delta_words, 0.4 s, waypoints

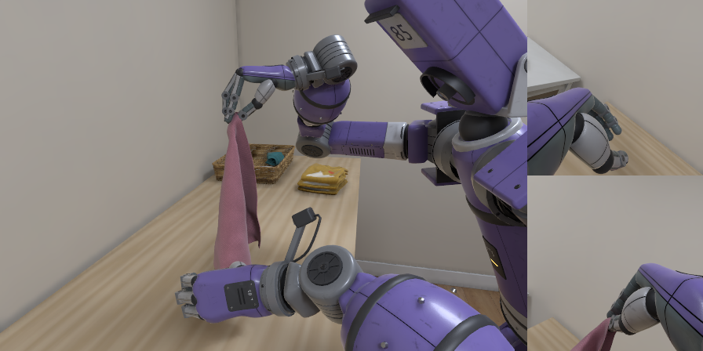R -61 96 663, -57 82 -11, -82 -57 1, 0, tips 12 40 125, 18 52 126, 3 50 126, -13 47 121. L -95 312 464, -39 42 82, 91 0 43, 24, tips 15 -27 124, 21 -67 125, 4 -66 125, -13 -67 122. Base. Camera 1333, -1 30 95, 100 3 0

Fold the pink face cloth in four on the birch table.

R right 0t505527489i502483493m501492496r500500500 L right 0 open 1t500500500i500500500m500500500r500500500 B494506366
